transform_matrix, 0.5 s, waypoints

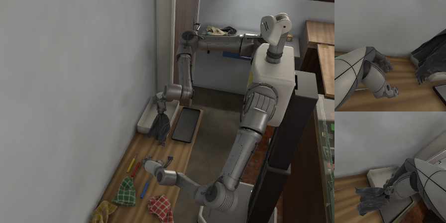R 556 52 298, 0 0 -100, 65 -76 0, 0, tips 18 44 134, 26 54 136, 4 48 133, -11 50 131. L 528 225 92, 1 -80 -60, -100 -1 0, 50, tips 13 -16 134, 25 -83 136, 6 -83 135, -11 -85 131. Base. Camera 178 1222 1371, 21 -72 -66, -96 -29 1
right matrix: 0.764 0.646 -0.001 0.556 0.646 -0.764 -0.001 0.052 -0.001 0.000 -1.000 0.298; gripper: 0.000; thumb: 0.018 0.044 0.134; index: 0.026 0.054 0.136; middle: 0.004 0.048 0.133; ring: -0.011 0.050 0.131
left matrix: 0.003 -1.000 0.006 0.528 -0.601 -0.007 -0.800 0.225 0.800 -0.001 -0.601 0.092; gripper: 0.050; thumb: 0.013 -0.016 0.134; index: 0.025 -0.083 0.136; middle: 0.006 -0.083 0.135; ring: -0.011 -0.085 0.131
base: 0.000 0.000 0.000

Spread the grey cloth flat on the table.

right matrix: 0.752 0.659 -0.002 0.556 0.659 -0.752 -0.002 0.051 -0.003 0.000 -1.000 0.298; thumb: 0.021 0.076 0.118; index: 0.020 0.034 0.126; middle: 0.005 0.041 0.129; ring: -0.011 0.051 0.132
left matrix: 0.001 -1.000 0.005 0.527 -0.576 -0.005 -0.818 0.221 0.818 -0.001 -0.576 0.092; gripper: 0.051; thumb: 0.013 -0.017 0.135; index: 0.025 -0.083 0.135; middle: 0.006 -0.084 0.135
base: 0.000 0.000 -0.001
